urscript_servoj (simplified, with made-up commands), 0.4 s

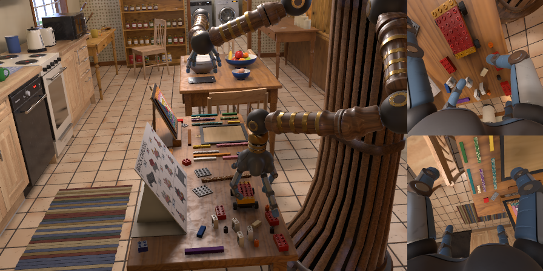R joints 29 66 79 95 -67 -102 -129, 259 -852 1074, 0 0 -100, 98 18 0, 195, tips 0 -110 179, 109 0 179, 0 109 179, -109 0 179. L joints 57 64 -115 112 59 -72 62, 535 168 865, 0 -14 -99, -100 1 0, 77, tips 0 48 179, 146 0 158, 0 -48 179, -146 0 157. Torso joints 482. Base. Camera 1150 1199 1598, -36 -85 -39, -91 41 -4
right: servoj([0.5070, 1.1559, 1.3758, 1.6625, -1.1612, -1.7847, -2.2600])
right: rq_move(0)
right: set_thumb([0.000, -0.110, 0.179])
right: set_index([0.109, 0.000, 0.179])
right: set_middle([0.000, 0.109, 0.179])
right: set_ring([-0.109, 0.000, 0.179])
left: servoj([1.0034, 1.1109, -2.0049, 1.9540, 1.0371, -1.2626, 1.0828])
left: rq_move(155)
left: set_thumb([0.000, 0.048, 0.179])
left: set_index([0.146, 0.000, 0.158])
left: set_middle([0.000, -0.048, 0.179])
left: set_ring([-0.146, 0.000, 0.157])
set_torso([0.482])
set_base([0.000, 0.000, 0.0000])

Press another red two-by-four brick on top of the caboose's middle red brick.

right: servoj([0.5067, 1.1543, 1.3771, 1.6611, -1.1594, -1.7823, -2.2586])
left: servoj([1.1270, 1.0818, -2.0092, 1.9833, 0.9808, -1.2799, 1.3040])
set_torso([0.483])
set_base([0.000, 0.000, -0.0004])
